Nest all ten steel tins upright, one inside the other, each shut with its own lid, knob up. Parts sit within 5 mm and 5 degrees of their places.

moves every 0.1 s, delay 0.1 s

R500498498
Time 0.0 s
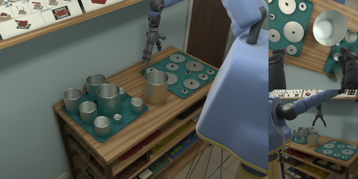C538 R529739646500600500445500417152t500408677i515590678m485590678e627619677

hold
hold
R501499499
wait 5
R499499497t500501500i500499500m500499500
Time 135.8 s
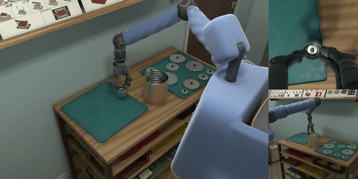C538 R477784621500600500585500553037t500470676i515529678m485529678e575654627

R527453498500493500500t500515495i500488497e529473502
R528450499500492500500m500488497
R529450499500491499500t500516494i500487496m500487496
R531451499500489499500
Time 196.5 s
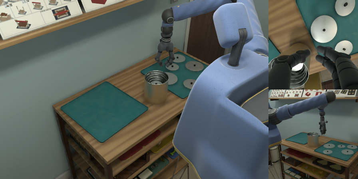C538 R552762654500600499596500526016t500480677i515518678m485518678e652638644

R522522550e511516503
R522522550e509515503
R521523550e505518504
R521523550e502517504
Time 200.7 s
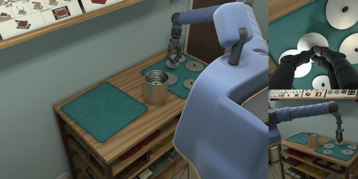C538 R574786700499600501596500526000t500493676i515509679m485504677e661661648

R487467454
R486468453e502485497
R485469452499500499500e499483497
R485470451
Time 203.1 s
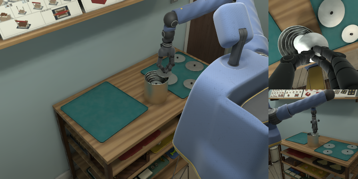C538 R548755624498600499596502526000t500493676i515509679m485504677e650633642

R472499484498500506500
R478504486498500505500e494509503
R487512491498500503500e495510503
R495520496499500502500
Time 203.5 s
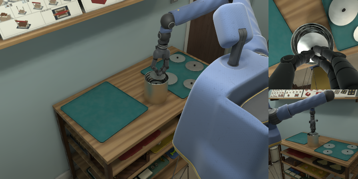C538 R538756619492600496596509526000t500493676i515509679m485504677e645635644

R499526498
R500526498
R500521498
R500514498
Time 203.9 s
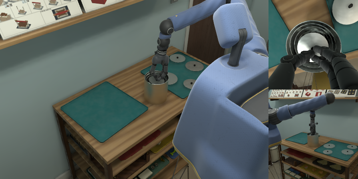C538 R537767618491599496596510526000t500493676i515509679m485504677e642641645

R500508498
R501503499
R502501499
R500501498501500498500
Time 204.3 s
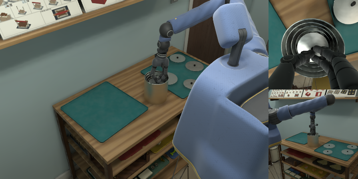C538 R537771618491599496596510526000t500493676i515509679m485504677e642645646

R498502497503500495500
R497503497503500494500
R497503497503500494500e473494497
R499502498502500496500
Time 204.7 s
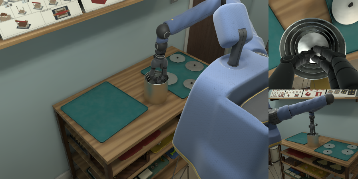C538 R537772618497600499596503526000t500493676i515509679m485504677e635643646

R500501498501500498500
hold
hold
R499498498
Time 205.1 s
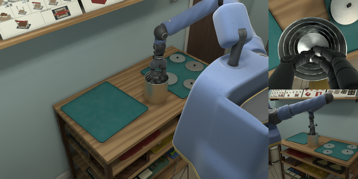C538 R537773618500600500596500526000t500493676i515509679m485504677e631642646

R497499497
R496499497
R496499498
hold
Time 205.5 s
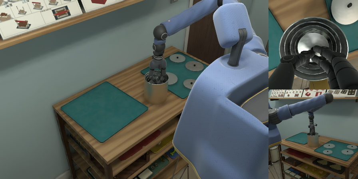C538 R536773618500600500596500526000t500493676i515509679m485504677e630642645

R499499498
hold
R501499499
hold
hold
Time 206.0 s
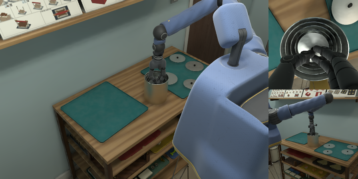C538 R536773618500600500596500526000t500493676i515509679m485504677e629642645

hold
Rt500508496i500491496m500496498
R500498498t500499499i500499498m500503500
Rt500490500i500507499m500511501
Rt500487501i500510499m500514501
Ri500510501
Ri500505501m500506501
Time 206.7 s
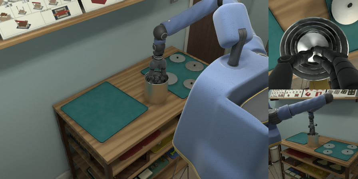C538 R536773618500600500596500526005t500485676i515514677m485512677e630642645

hold
hold
R500497499
R500494499
R500488498
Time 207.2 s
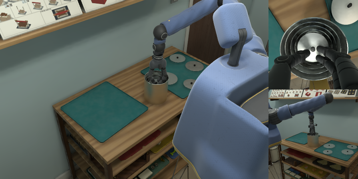C538 R536772618500600500596500526016t500480677i515519678m485519678e630642645

R499479498
R501470499
R504463501500501499500e513480495
R514466506500503499500e522482495
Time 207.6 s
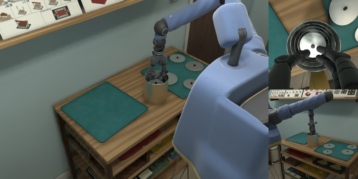C538 R536763618500600500596500526017t500480677i515519678m485519678e632637644

R528477514500506500500e538492497
R540491520500510500500e549504500
R546502523500513500500e552511500
R546509523500514499500e550515500
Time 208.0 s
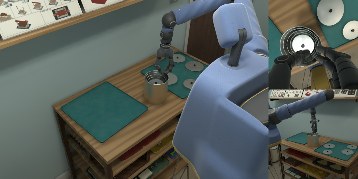C538 R549755624499600500599501515017t500480677i515519678m485519678e647633643

R546513522500515499500e548517498
R544514521500515499500e548518497
R545516522500516499500e548520495
R544518522501516500500e547521493
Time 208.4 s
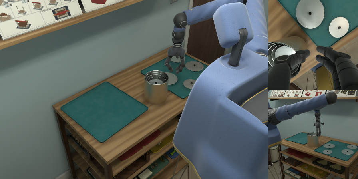C538 R569761634500600499600500494017t500480677i515519678m485519678e668639642

R544519522501515500500
R543521520501514499500
R541525520500513499500
R538529519500511500500e534523491
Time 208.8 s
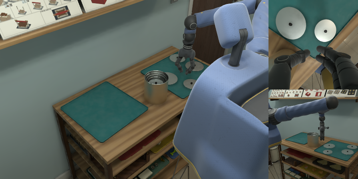C538 R588771643500600500596500472017t500480677i515519678m485519678e687648638

R536532518501510500500e530522491
R531536514501507499500e522522494
R523541510501505499500e512522498
R514538506501503500500e506521500
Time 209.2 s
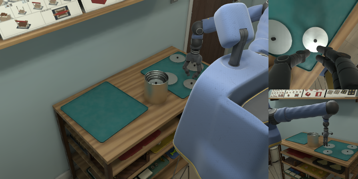C538 R602786651500600499592500460017t500480677i515519678m485519678e699657635

R505529502e504522501
R501517499e505520500
hold
R500499499
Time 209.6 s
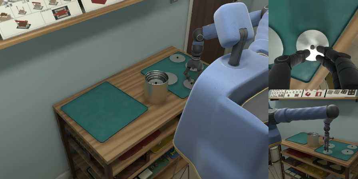C538 R605797652500600500591500458017t500480677i515519678m485519678e700665635

hold
hold
hold
R499505499t500504500i500495500m500496500
R499509499t500505500i500494500m500495500e500511501
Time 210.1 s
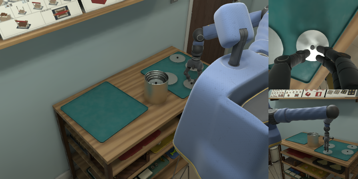C538 R605797652500600500591500458017t500480677i515519678m485519678e701666635

R499509499t500505500m500495500e500514501
R499505499t500505500i500494500m500495500e502512500
Rt500505500i500494500m500495500e503509499
R500499498t500505500i500494500m500495500
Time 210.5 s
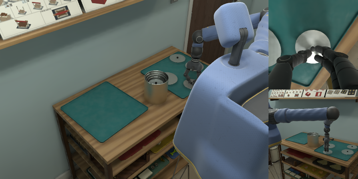C538 R604801652500600500591500458005t500485677i515513678m485513678e700670635

R500498498t500505500m500495500
Rt500502499i500498499m500498499
Rt500505498i500494498m500495498
Rt500506498m500495498
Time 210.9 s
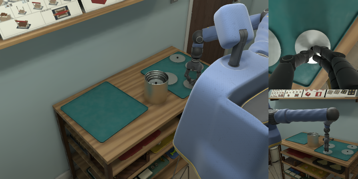C538 R605801652500600500591500458000t500490677i515508679m485508678e701671635

Rt500506498i500493498
Rt500507497i500493497m500496499
R500498498i500492497
R499491498t500508496i500492496m500496498
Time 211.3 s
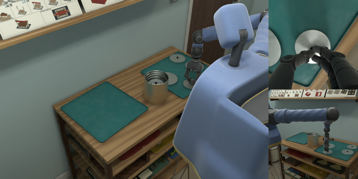C538 R604801652500600500591500458000t500491676i515507679m485505677e701671635

R498481498t500509496i500491496m500496498
R496466496m500495498e505488497
R492455493t500510495i500490495e501483498
R484450488e494481501
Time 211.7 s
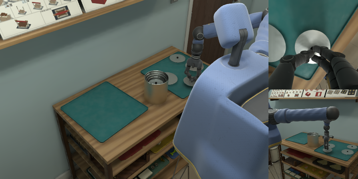C538 R603791651500600500591501458000t500492676i515508679m485504677e702669634

R478452483e487483504
R472456479e483481506
R469459477
R466462475
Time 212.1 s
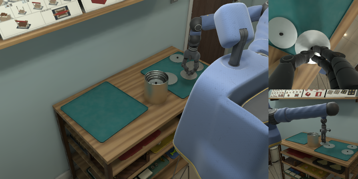C538 R594772645499600501591501458000t500492676i515508679m485504677e698660636

R463465473e467479510
R462469471e461464507
R461471470e457452503
R460472470e457457501
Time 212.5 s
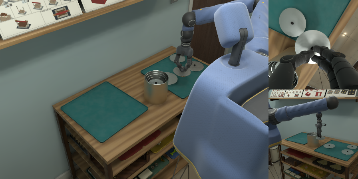C538 R578759634500600501591500458000t500492676i515508679m485504677e683648639

R460474470e460472502
R459478469499500500500e458481503
R459483470e456485503
R462494473e458491503
